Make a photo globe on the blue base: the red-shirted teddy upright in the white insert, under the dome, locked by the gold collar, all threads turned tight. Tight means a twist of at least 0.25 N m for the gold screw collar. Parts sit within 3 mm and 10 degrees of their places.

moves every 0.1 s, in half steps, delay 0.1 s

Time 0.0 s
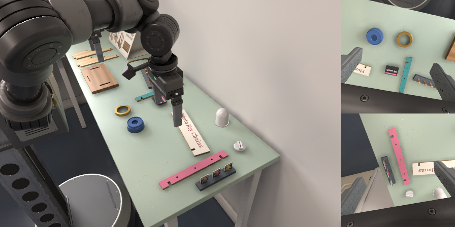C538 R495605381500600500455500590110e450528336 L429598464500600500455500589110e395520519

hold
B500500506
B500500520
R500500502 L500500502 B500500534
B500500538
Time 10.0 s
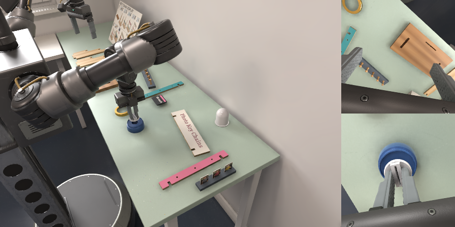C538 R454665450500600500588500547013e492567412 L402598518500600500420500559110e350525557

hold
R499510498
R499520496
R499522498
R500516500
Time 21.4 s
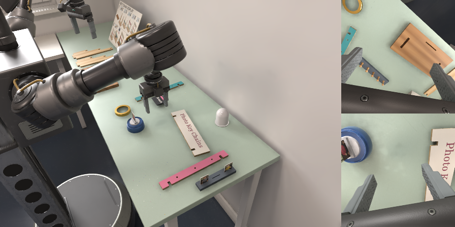C538 R483655450500600500588500548074e494563395 L402598518500600500420500559110e350525557

R620502503
R623504502500498500500 L500500500
R620504503500496500500
R618502503
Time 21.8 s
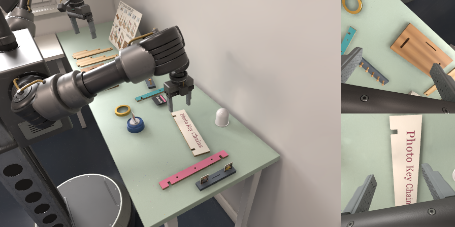C538 R504655450499600500587500549074e496565393 L402598518500600500420500559110e350525557

R618502503e497508543
R618502503499498498500
R618504503
R608504504501498498500
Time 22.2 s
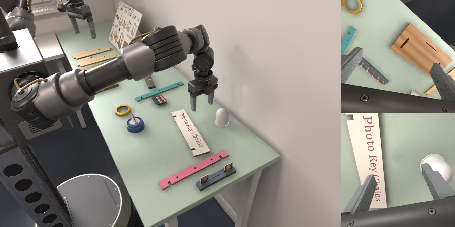C538 R527655450499600500586501551074e495568401 L402598518500600500420500559110e350525557

R595504504501498498500
R572508503
R549512505
R526512504499498498500
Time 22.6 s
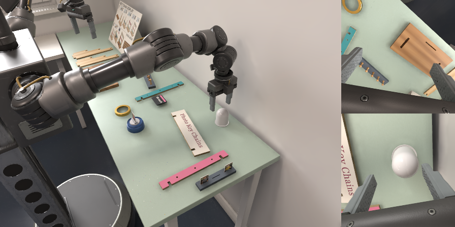C538 R547656451499600500586501552074e493575416 L402598518500600500420500559110e350525557

hold
hold
hold
R500518500501500498492
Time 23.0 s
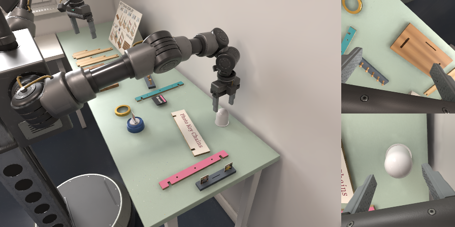C538 R549658451500600500585500552074e492579421 L402598518500600500420500559110e350525557

R502536501
R501554498
R502558501
R500558500
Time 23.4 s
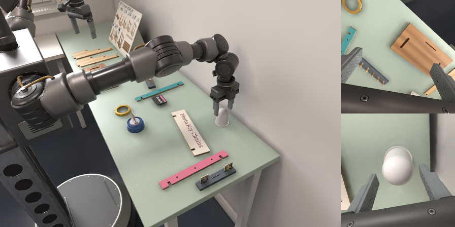C538 R549665451500600500585500553066e493582420 L402598518500600500420500559110e350525557

R500548500
R500534500
R501524498
R500512500
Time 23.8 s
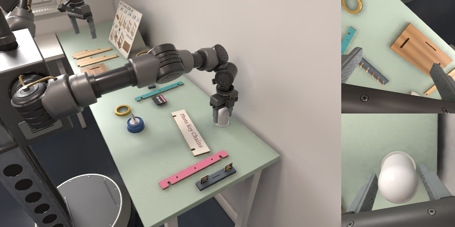C538 R549674451500600500585500552066e494588420 L402598518500600500420500559110e350525557

hold
hold
R500498500500500500486
hold
hold
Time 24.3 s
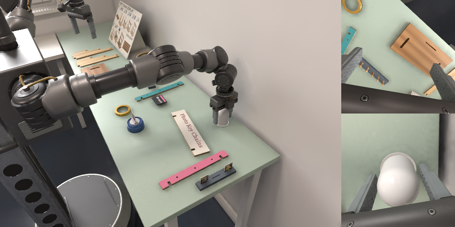C538 R549675451501600500585500552063e494589420 L402598518500600500420500559110e350525557

hold
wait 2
R498484499500498500497
R496466499500494500500
R485442500502492501500
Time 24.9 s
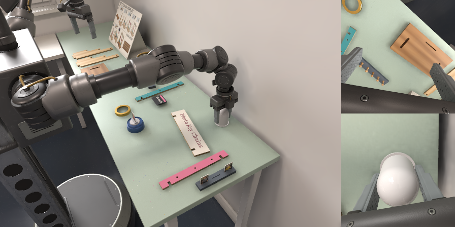C538 R549674451500600500585500553053e494589420 L402598518500600500420500559110e350525557

R465428500499490502500
R435428499499488502500
R406440498500486500500
R390460498500486500500
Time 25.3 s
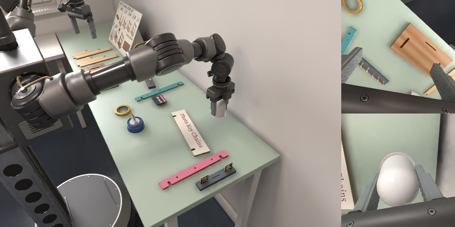C538 R543662451500600500581500558053e495576413 L402598518500600500420500559110e350525557

R382474497500484500500
R380486497499484502500
R377488498499484502500
R379490499499484502500
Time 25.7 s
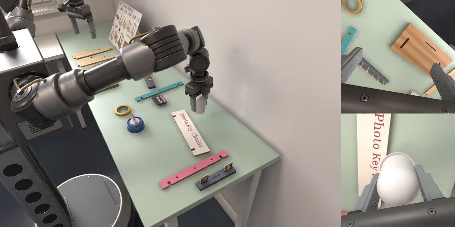C538 R521656450501600500575499567053e495566398 L402598518500600500420500559110e350525557

R377490498499482502500
R377490498499482502500
R377490498499484502500
R377492498499484502500
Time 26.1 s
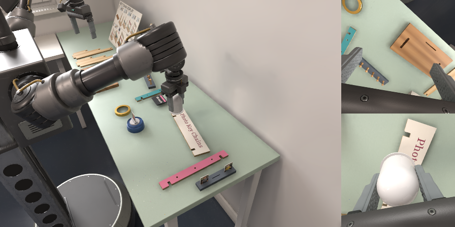C538 R497653450501600500566499575053e494562393 L402598518500600500420500559110e350525557

R377492498499484502500
R377492500499484502500e488478534
R381492499499486504500e483476543
R394494499499488504500
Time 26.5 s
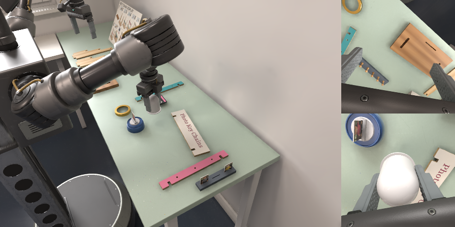C538 R474652450501600500558499582053e493559396 L402598518500600500420499559110e350525557

R410496500499490502500
R437504500499490502500
R460510500499492502500
R479510500
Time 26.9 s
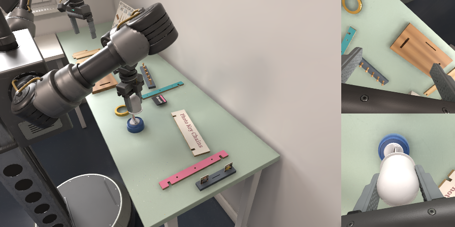C538 R458651450501600500552499585053e489555405 L402598518500600500420500559110e350525557

hold
hold
hold
R501518498
R501538498
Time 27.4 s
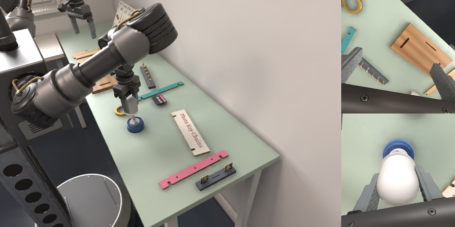C538 R454652450500600500550500587053e489556407 L402598518500600500420500559110e350525557

R500554500
R501558502
R500552500e508538521
R500540500
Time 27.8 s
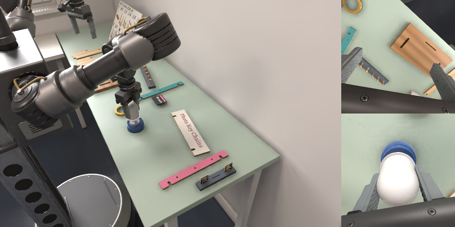C538 R454661450500600500550500587053e492564410 L402598518500600500420500559110e350525557

R500526500
R500516500
R501508498
hold
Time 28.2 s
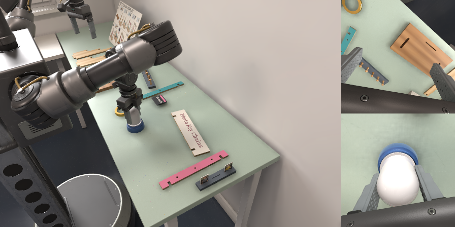C538 R454667450500600500550500587053e493568413 L402598518500600500420500559110e350525557

hold
R500502500500500500513
hold
hold
hold
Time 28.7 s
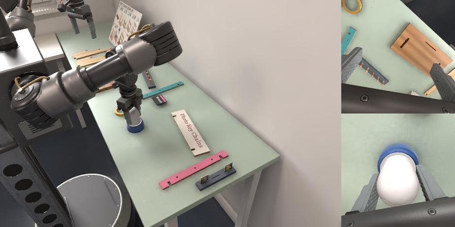C538 R454668450500600500550500587064e493569413 L402598518500600500420500559110e350525557

hold
hold
R498492499
R500478500
R500454500
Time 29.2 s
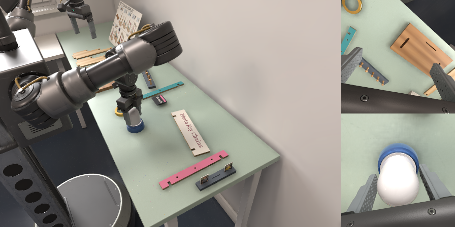C538 R454667450500600500550500587066e493569413 L402598518500600500420500559110e350525557

R500430500
R494412506500496500500
R485402521500490500500
R469424545500484500528e459436523
